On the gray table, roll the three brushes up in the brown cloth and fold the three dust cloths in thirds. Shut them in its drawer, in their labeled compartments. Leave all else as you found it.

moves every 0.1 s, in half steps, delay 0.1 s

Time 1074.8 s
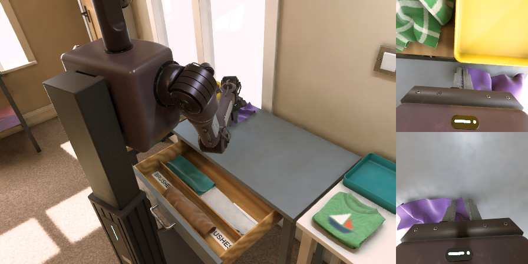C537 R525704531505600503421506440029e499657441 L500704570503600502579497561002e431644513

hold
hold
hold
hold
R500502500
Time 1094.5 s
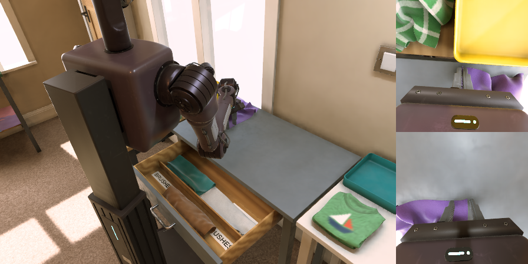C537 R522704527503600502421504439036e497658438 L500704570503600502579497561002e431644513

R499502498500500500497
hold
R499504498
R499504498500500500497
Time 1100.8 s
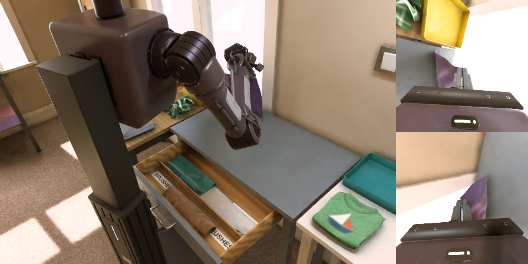C537 R550645537542571556455570444002e521634420 L507645572543571555545430556002e402632513

R536446516523492481500 L513446505522492480500
R521466510515494487500 L507468503514494488500
R507488503 L500490500505498497500
L499498498
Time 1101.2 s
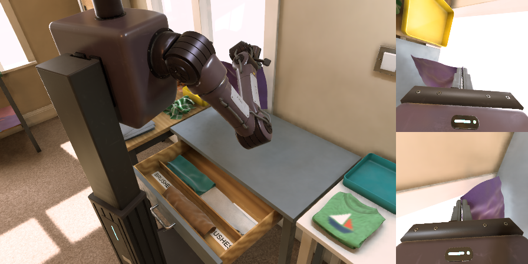C537 R557636540546559567467581452002e529631416 L509636573546559566534419548002e395623525

hold
hold
hold
hold
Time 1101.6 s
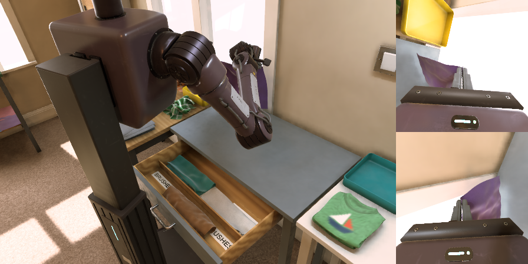C537 R557636540546559567467581452002e529631416 L509636573546559566534419548002e396623525

hold
hold
B500497497
B498488487
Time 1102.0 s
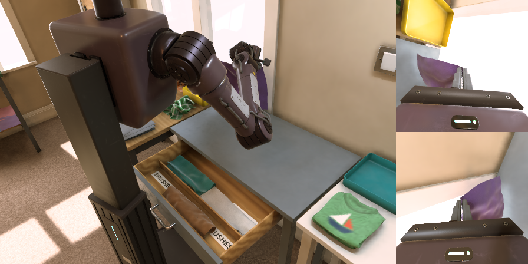C537 R557636539546559566466581452002e529631416 L510636573547559566534419548002e396623525

B496475472
R507498490 B494462458
B492453448
B491448442
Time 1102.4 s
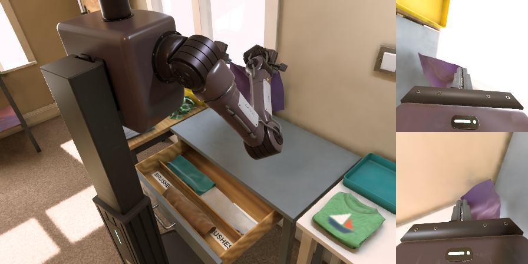C537 R580636513554559560461581456002e537631394 L536636552554559560539419544002e419623518

B491448441
B492452446
B493460455
B495471467
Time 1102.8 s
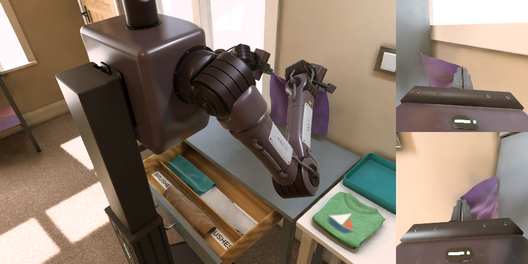C537 R607636471563559551454581463002e545631362 L571636516563559551546419536002e448623503

B497484482
hold
hold
hold
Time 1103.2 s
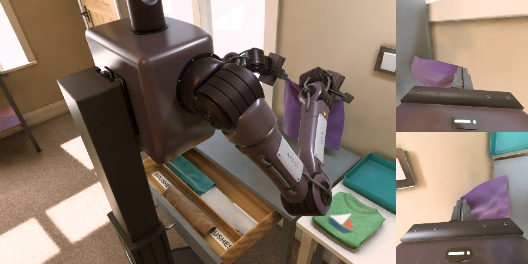C537 R611636463564559549453581465002e546630355 L576636509565559549547419535002e453624499

hold
hold
hold
hold
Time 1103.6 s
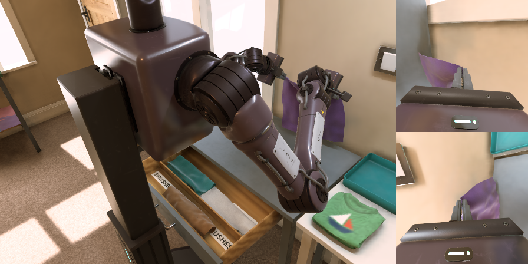C537 R611636464564559549453581465002e546631355 L576636510565559549547419535002e453623500

hold
hold
hold
hold
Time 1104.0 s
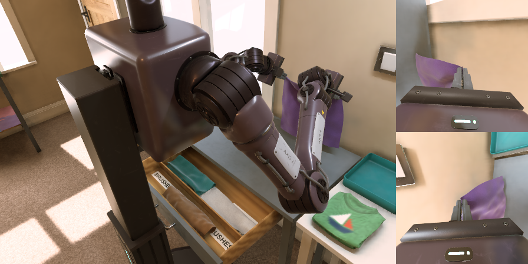C537 R611636464564559549453581464002e546631355 L576636510565559549547419535002e453623500

hold
hold
hold
hold
